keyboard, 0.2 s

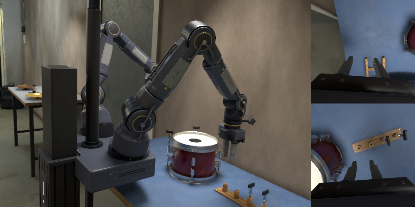R 316 399 1024, 0 100 0, 37 0 -93, 34. L -18 323 1518, -1 100 0, 44 0 -90, 55. Base. Camera 575, 1 19 98, 100 -6 0

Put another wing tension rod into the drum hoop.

R> d30 f19 s29 i1 q6
